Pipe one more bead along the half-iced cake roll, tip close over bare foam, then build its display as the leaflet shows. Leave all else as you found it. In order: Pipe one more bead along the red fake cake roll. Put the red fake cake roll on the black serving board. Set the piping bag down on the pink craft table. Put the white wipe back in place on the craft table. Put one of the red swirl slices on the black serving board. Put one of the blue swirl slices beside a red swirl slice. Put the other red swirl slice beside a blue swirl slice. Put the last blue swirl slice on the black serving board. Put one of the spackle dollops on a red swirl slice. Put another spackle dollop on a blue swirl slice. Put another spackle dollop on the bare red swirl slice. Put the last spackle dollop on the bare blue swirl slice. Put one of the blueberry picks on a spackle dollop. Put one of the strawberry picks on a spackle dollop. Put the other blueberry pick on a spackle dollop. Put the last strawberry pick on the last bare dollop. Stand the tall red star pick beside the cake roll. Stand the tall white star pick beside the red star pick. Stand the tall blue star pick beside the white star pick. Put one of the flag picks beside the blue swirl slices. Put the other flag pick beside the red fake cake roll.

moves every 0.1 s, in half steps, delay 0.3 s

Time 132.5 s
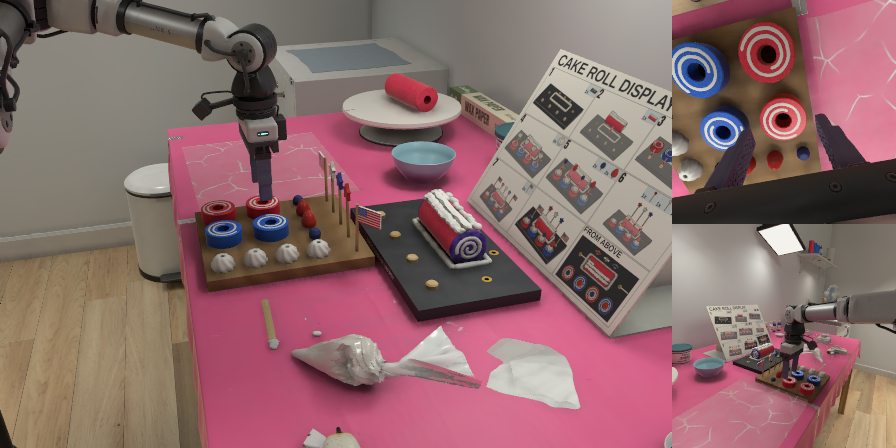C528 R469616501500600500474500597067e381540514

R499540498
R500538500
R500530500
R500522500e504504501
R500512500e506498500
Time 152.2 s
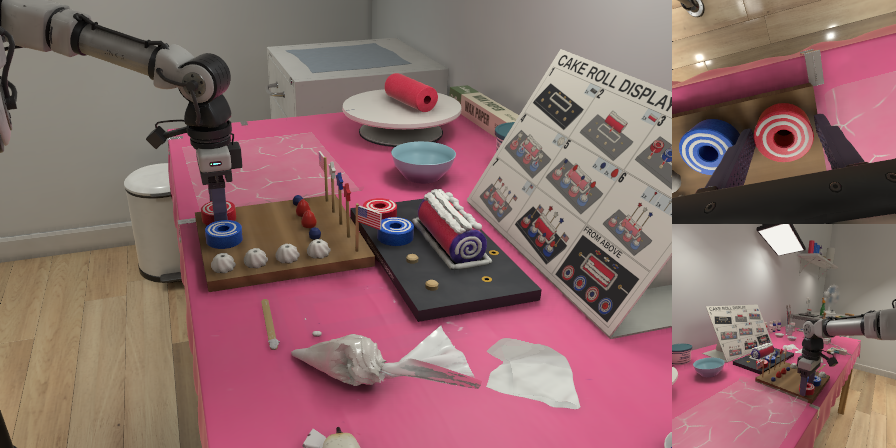C528 R451626496500600500475500597064e365544510

hold
R500500500500500500497
hold
R500500500500500500497
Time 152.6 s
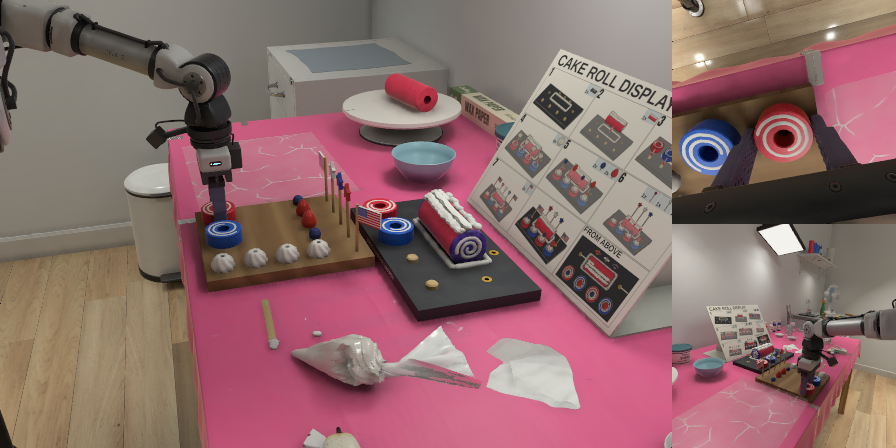C528 R451626496500600500475500597058e365544510

hold
R500500500500500500497
hold
R500500500500500500497
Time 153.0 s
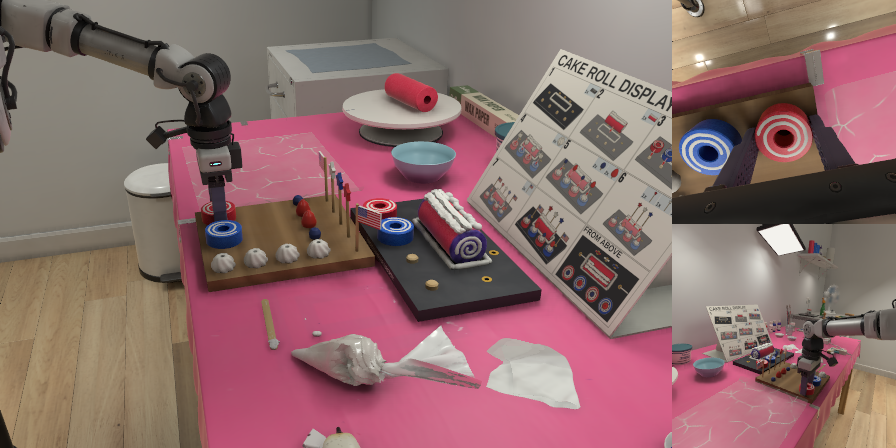C528 R451626496500600500475500597055e365544510

hold
R500500500500500500497
R500500500500500500497
R500500500500500500497
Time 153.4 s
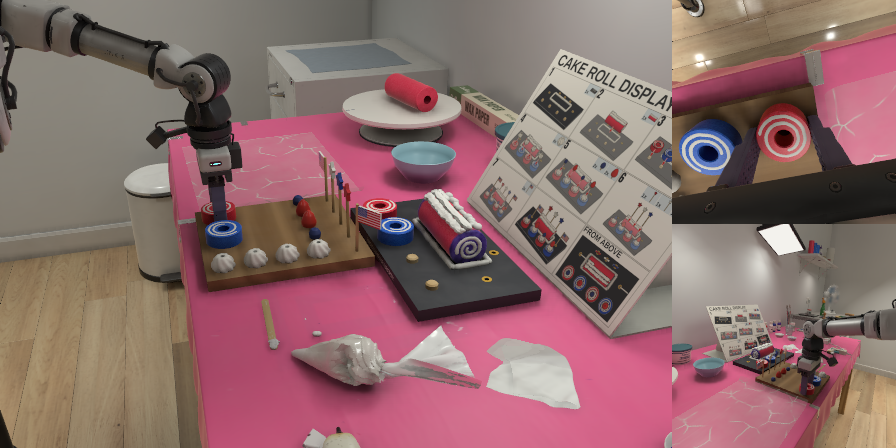C528 R451626496500600500475500597051e365544510

R500500500500500500497
R500500500500500500497
R500500500500500500497
R500500500500500500497
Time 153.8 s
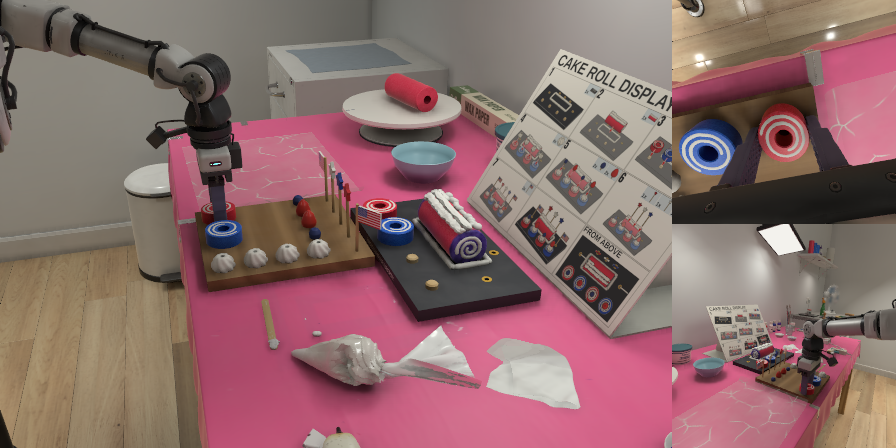C528 R451626496500600500475500597048e365544510

R500500500500500500497
R500500500500500500497
R500500500500500500497
R500496500500500500497
R500478500500500500497e499482496
R504456499500500500497e498470494
R518428491500500500497e511460496
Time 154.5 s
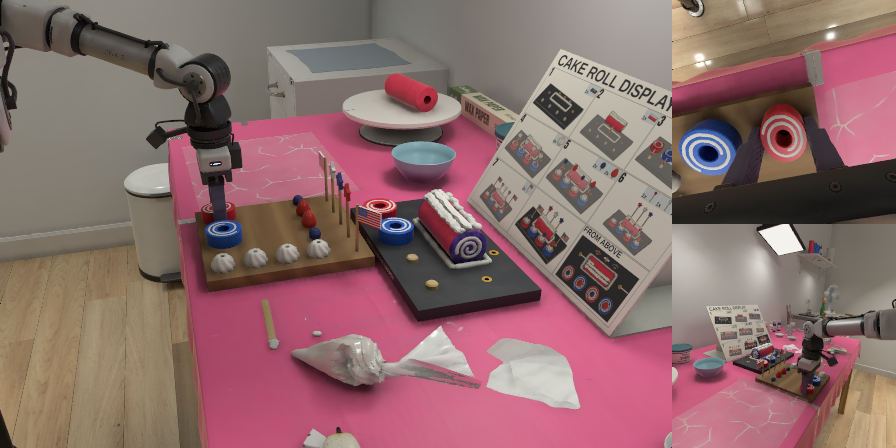C528 R451626496500600500475500597044e365544510

R537414480500500500497e532458501
R563418469500500500497e560460508
R579434461498500501497e585468512
R592452454
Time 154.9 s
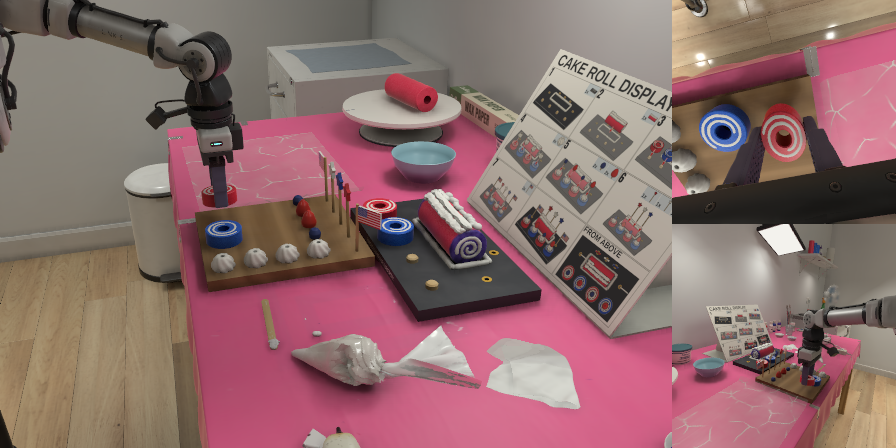C528 R453615495500600500475500597042e365539510

R599464451
R603474450
R603478450e618488496
R603480450e615488488
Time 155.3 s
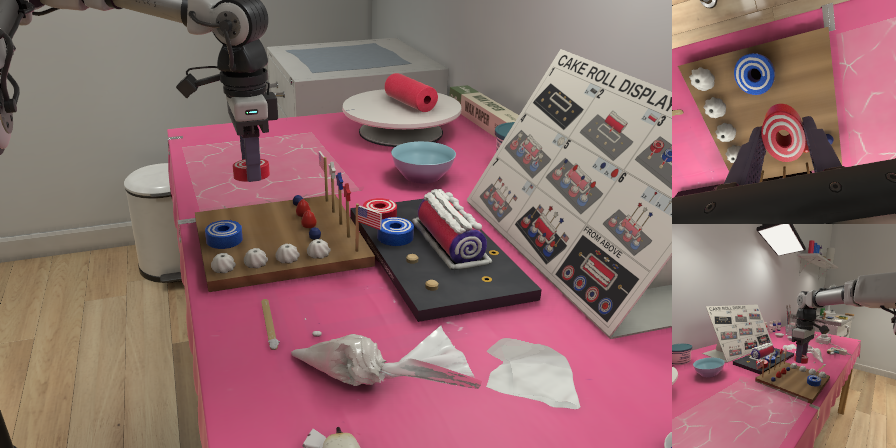C528 R470603487500600500475500597041e381532512

R601480449e612490481
R601482449e608496476
R601484451e606502470
R603490450e604506464
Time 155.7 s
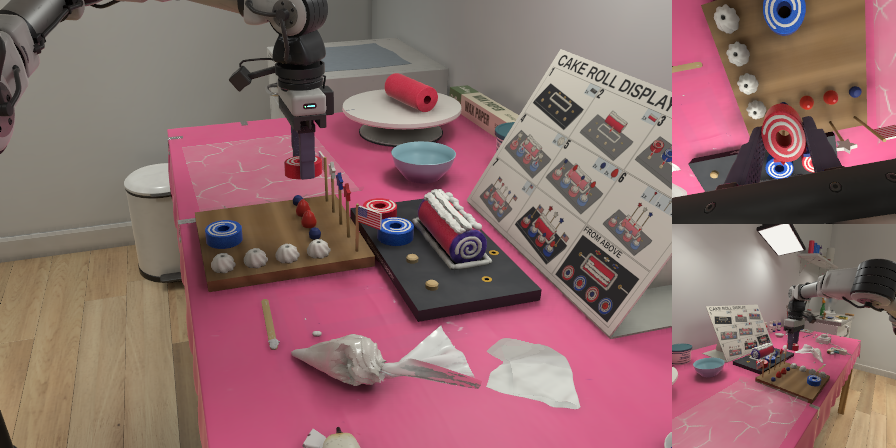C528 R491598477499600500475500597041e405530512

R603502450e602510459
R594528453
R581556460
R558584473
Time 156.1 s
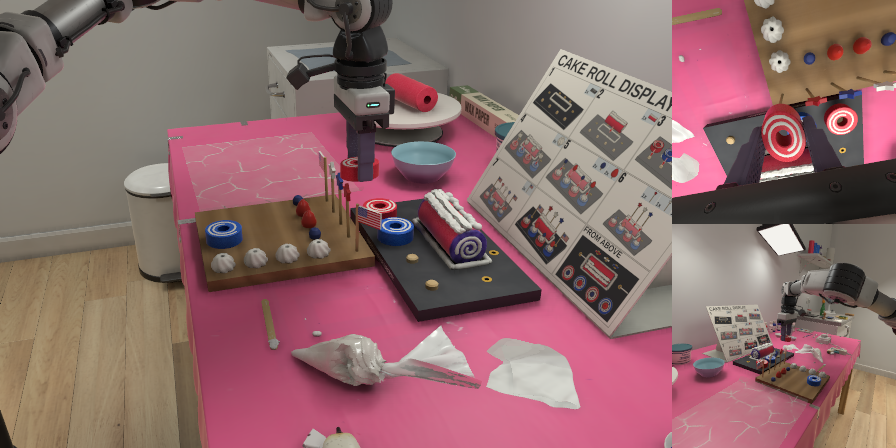C528 R511596467499600500475500597041e427530506

R538596482e544548482
R518586491
R508562497
R501532502
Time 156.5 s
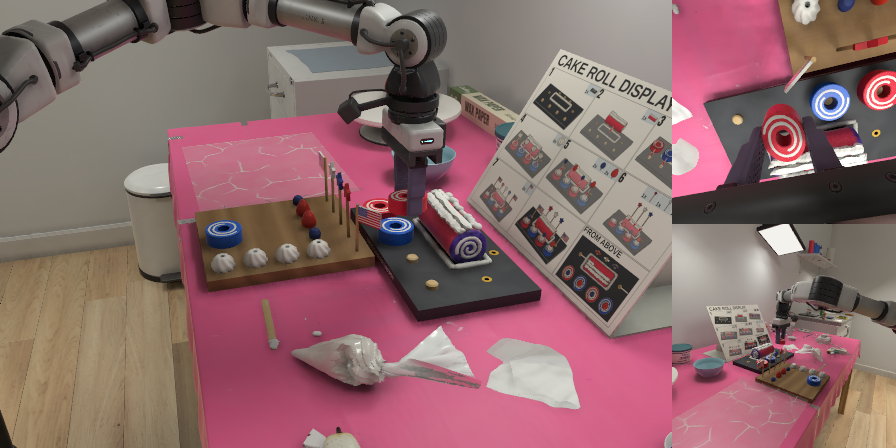C528 R526608459499600500475500597041e444537499

hold
hold
R500500500
hold
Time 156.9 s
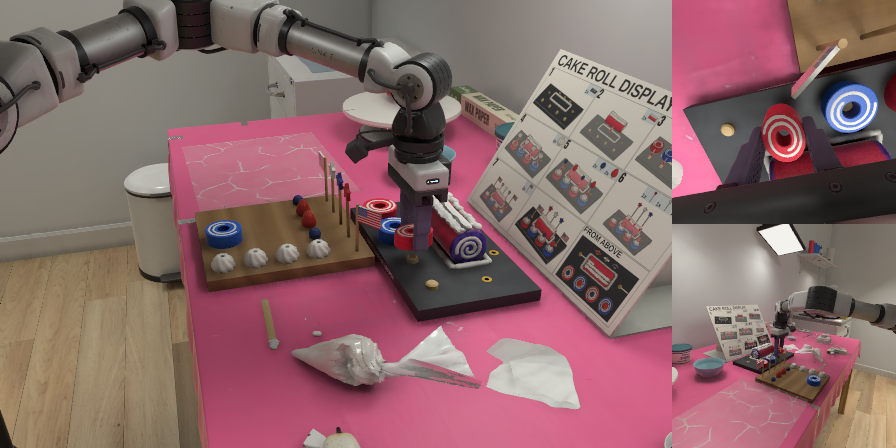C528 R528619459500600500475500597041e448543498

R500508500
R500522500
R500532500502500499500
R500530500
R500518500500500500513
R500508500
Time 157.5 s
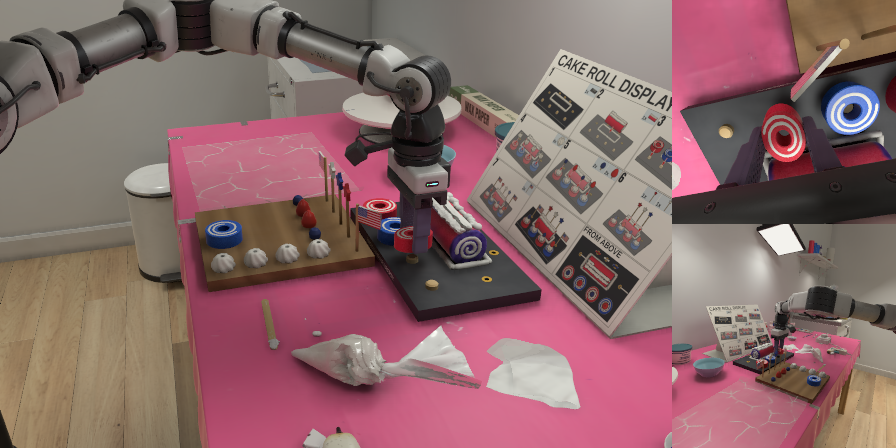C528 R528620459500600500475500597041e448545498

hold
hold
hold
hold
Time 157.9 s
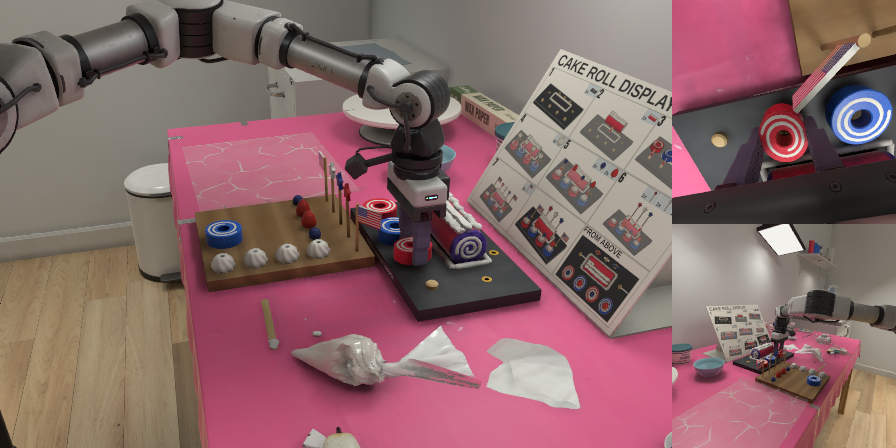C528 R528624459500600500475500597044e448547498

hold
R500504500500500500497
R500506500500500500509
R500508500
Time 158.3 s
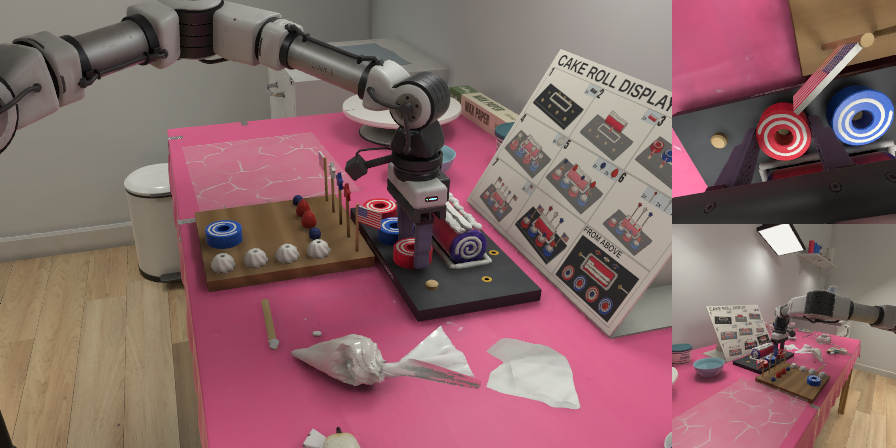C528 R528625459500600500475500597054e449547498

R500506500500500500510
hold
hold
R500502500
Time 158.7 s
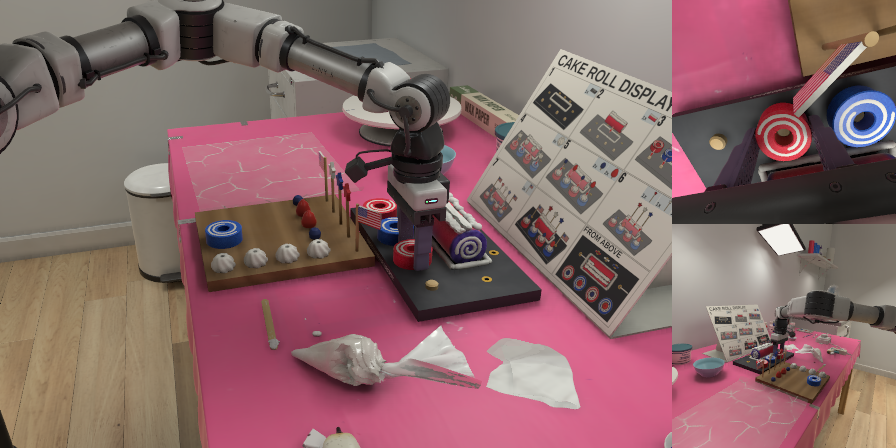C528 R528626459500600500475500597054e449548498

hold
hold
R500488500
R500468500e497476499
R496440501e490462502
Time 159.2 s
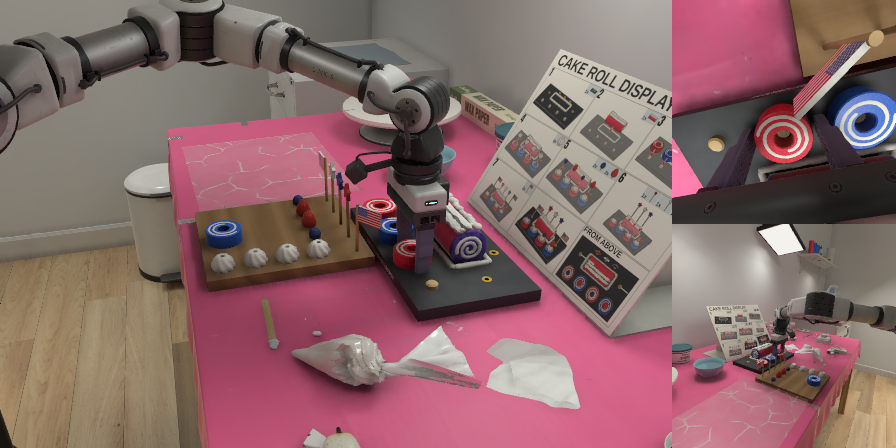C528 R528626459500600500475500597064e449548498

R491414503e482452504
R477400506e471444508
R459400511
R436420517500500500503
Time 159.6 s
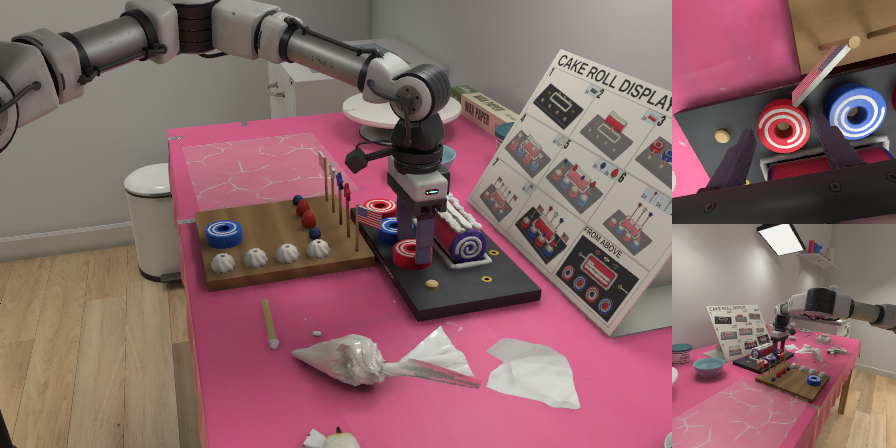C528 R528620459500600500475500597064e448544498

R415446522
R399474528e407470538
R393498528e401482538
R391512529e400490534
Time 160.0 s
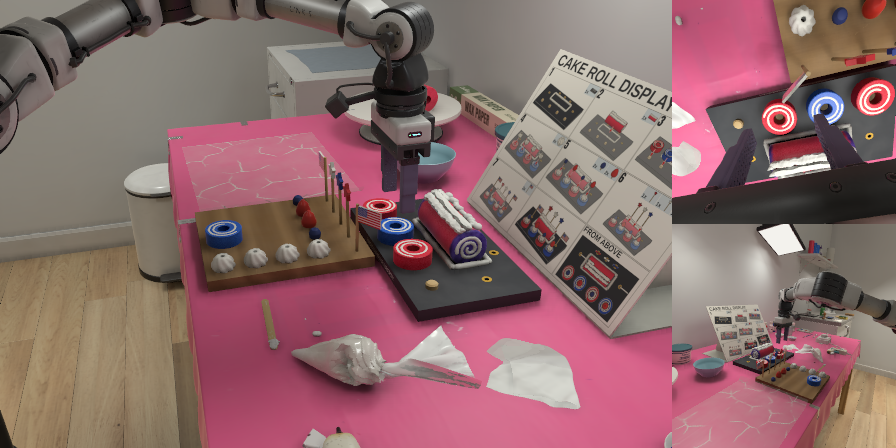C528 R522603460500600500475500597064e439533501

R391520529e398500530
R391520529e394498524
R391520529e392502518
R393522528e390504512
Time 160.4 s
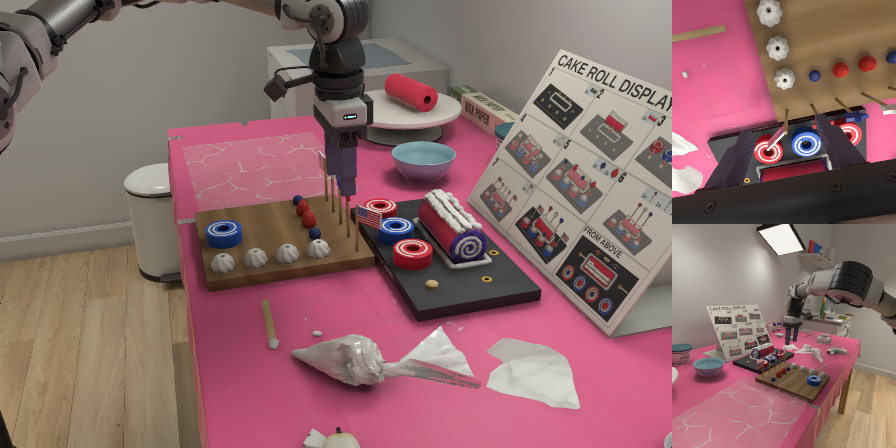C528 R499599466501600501475500597067e419529508

R393528528e389510506
R397538527e391512499
R405548526
R427554520
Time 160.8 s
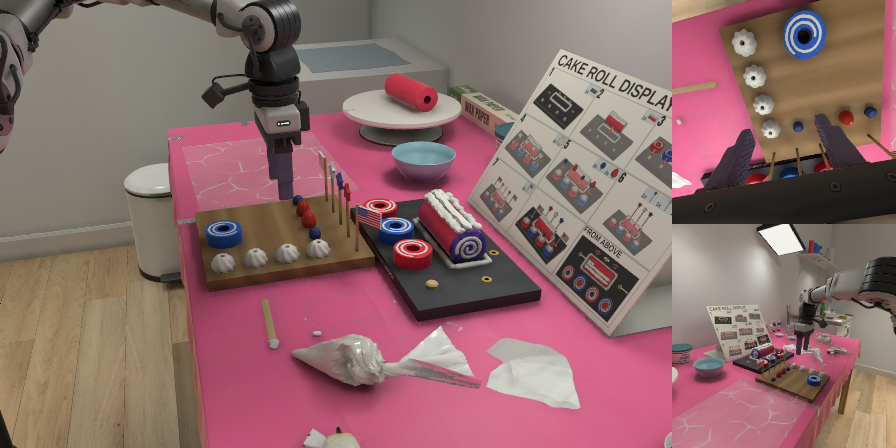C528 R477603472501600500475500597067e397529512

R457550511
R482538504
R494518502
hold
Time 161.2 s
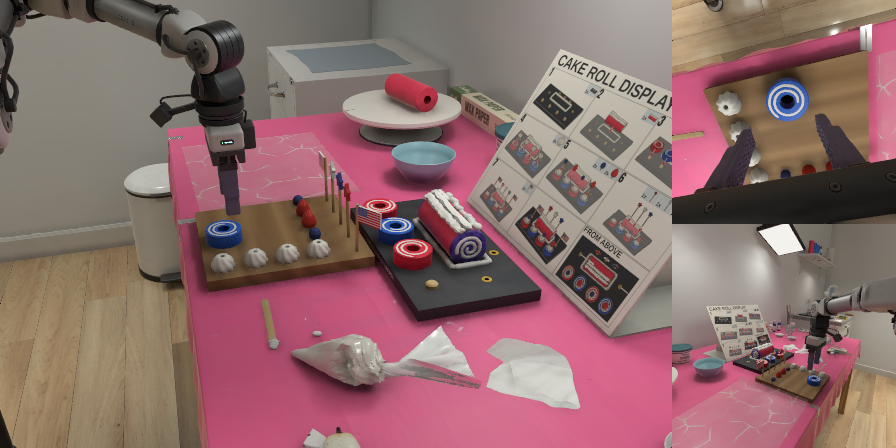C528 R458612477501600500475500597067e377533511

hold
hold
R500516500
R500530500
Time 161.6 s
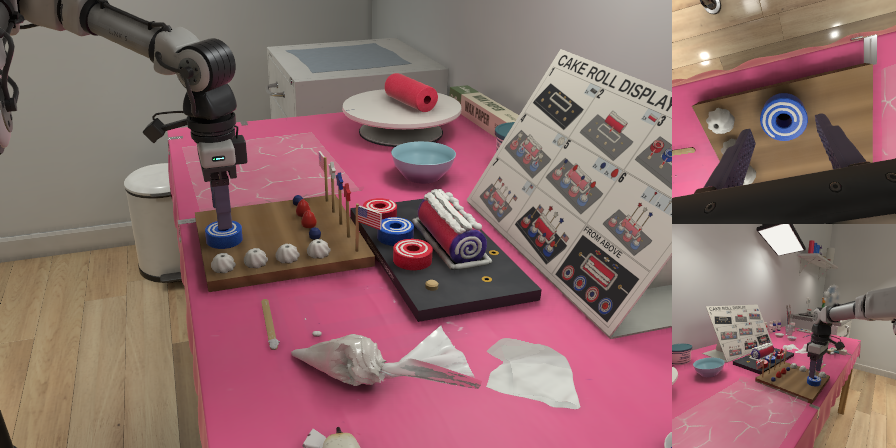C528 R456617477500600500475500597067e375536512

R500538500
R500536500e510512505
R500530500
R500522500
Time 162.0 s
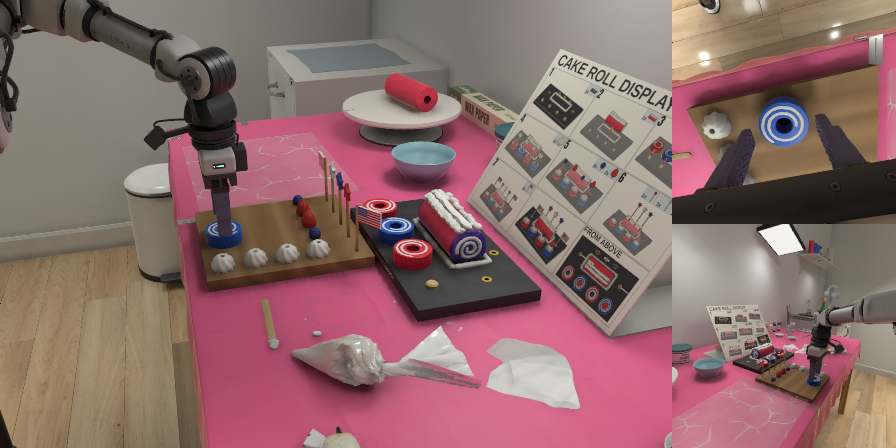C528 R456621477500600500475500597067e376537512

R500512500
hold
R500500500
R500500500500500500497
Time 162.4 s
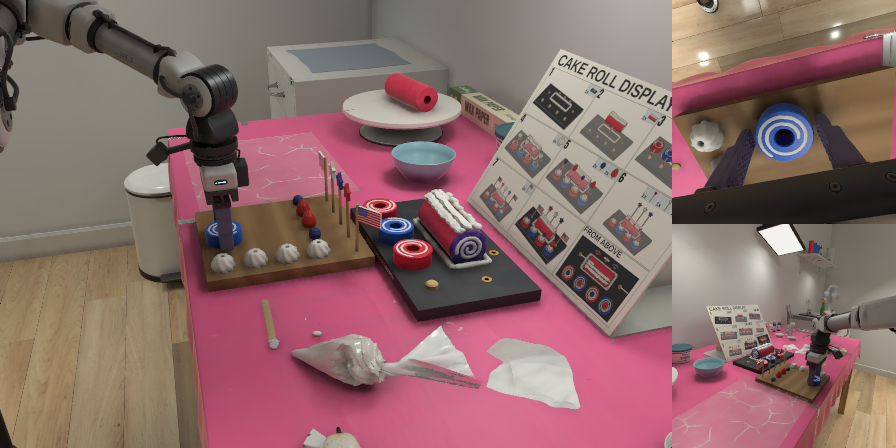C528 R456626477500600500475500597067e377540513

hold
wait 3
R500500500500500500497
hold
R500500500500500500497
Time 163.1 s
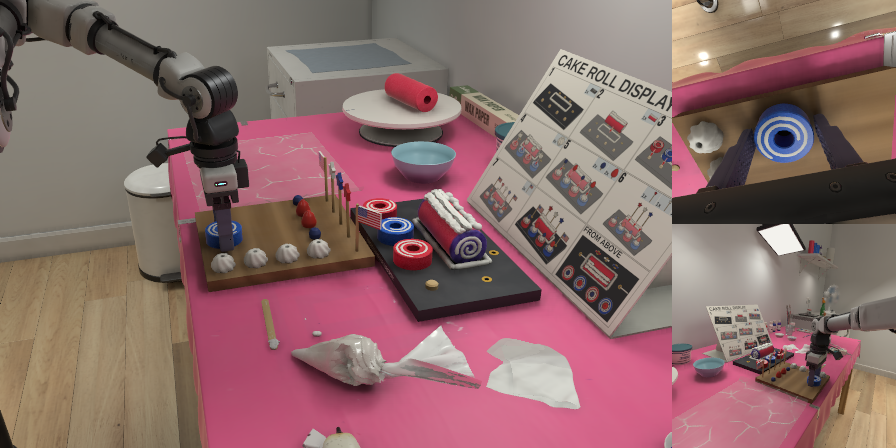C528 R456626477500600500475500597064e377540513

hold
R500500500500500500497
hold
R500500500500500500497
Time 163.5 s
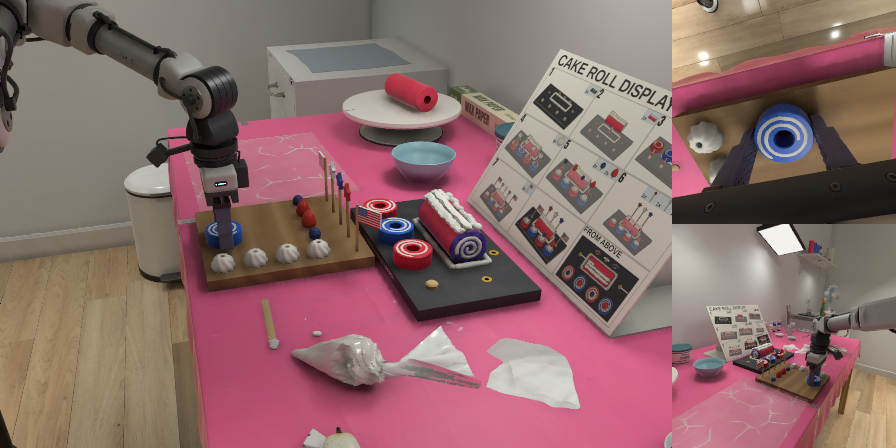C528 R456626477500600500475500597058e377540513

hold
R500500500500500500497
R500500500500500500497
R500500500500500500497
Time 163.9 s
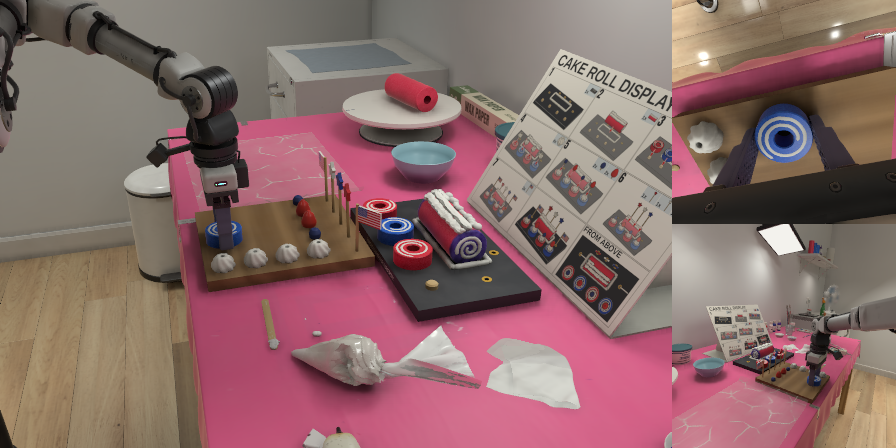C528 R456626477500600500475500597055e377540513

hold
R500500500500500500497
R500500500500500500497
R500500500500500500497
R500500500500500500497
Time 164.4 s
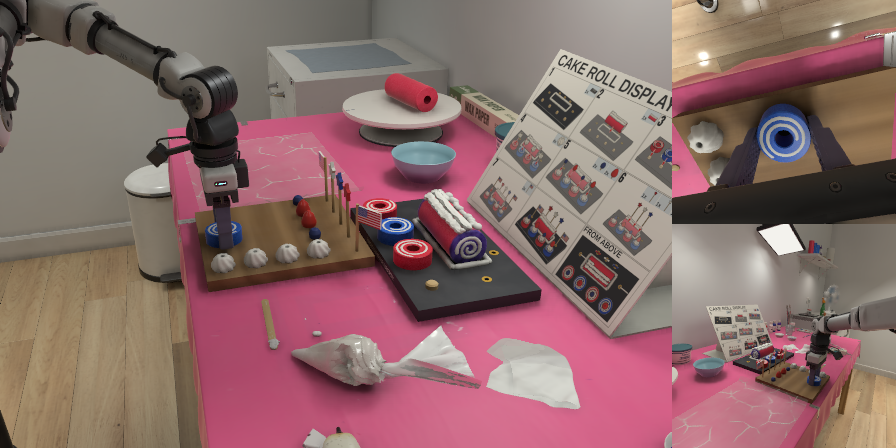C528 R456626477500600500475500597051e377540513

R500500500500500500497
R500500500500500500497
R500500500500500500497
R502498499500500500497
R504482499500500500497
R509462497500500500497
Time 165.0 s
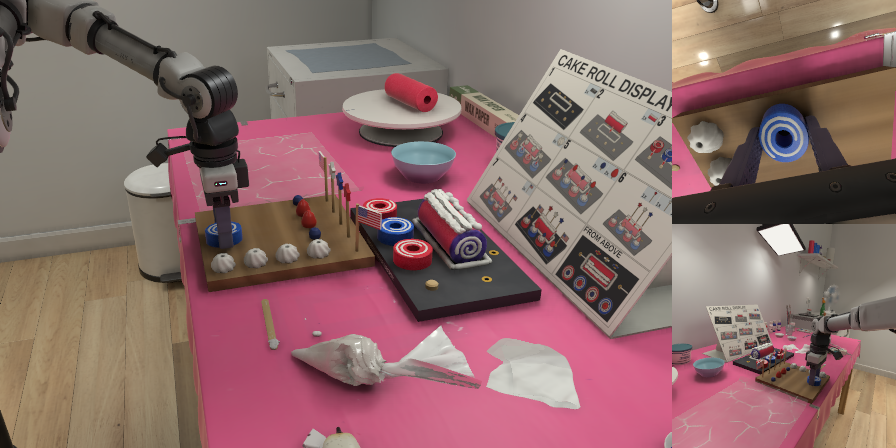C528 R456626477500600500475500597047e377540513

R531446485500500500497
R556442473500500500497
R577448461500500500497e591478503
R587456458500500500497e606478498
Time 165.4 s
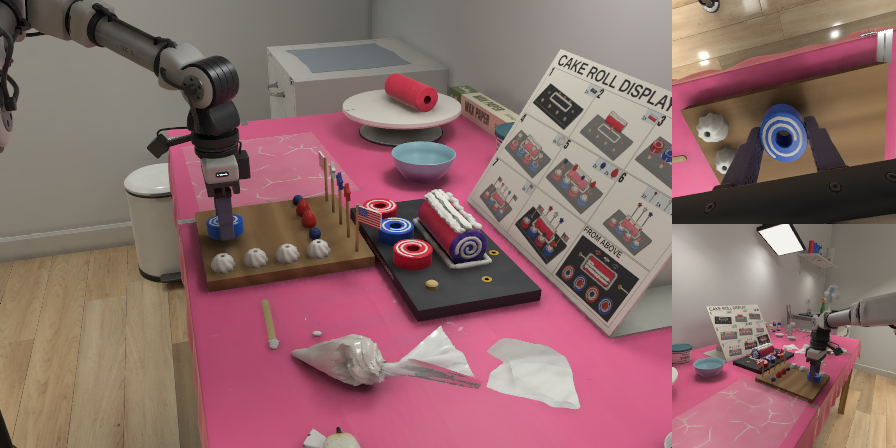C528 R457621477500600500475500597045e377538513

R594462453500500500497e612482493
R596464453500500500497e610488488
R596468453500500500497e608492482
R596468453500500500497e604496477
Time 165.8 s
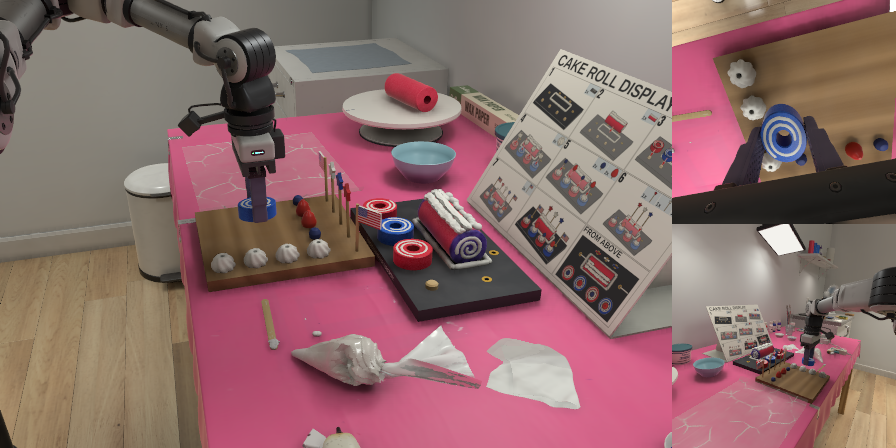C528 R470612470500600500475500597043e393534513

R596468453500500500497e602492470
R596470453499500498497e599492462
R596470453e592496460
R596472454e590498455
